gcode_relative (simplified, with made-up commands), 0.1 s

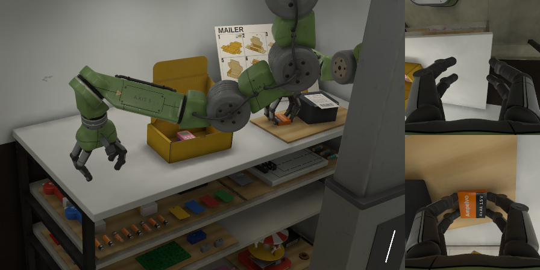R 520 -258 25, 0 -1 -100, 15 99 -1, 46, tips 19 -31 146, 18 32 146, -18 32 146, -18 -31 146. L 349 498 110, 21 -17 -96, 3 99 -17, 59, tips 19 37 146, 18 -38 146, -18 -38 146, -18 38 146. Base. Camera -764 979 826, 73 -51 -45, -54 -84 8

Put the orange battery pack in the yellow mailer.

T1 G91 G1 X0.1 Y-0.1 Z3.3 A0.0 B0.0 C0.0 S31.3
T2 G91 G1 X0.0 Y0.0 Z0.0 A0.0 B0.0 C0.0 S59.5
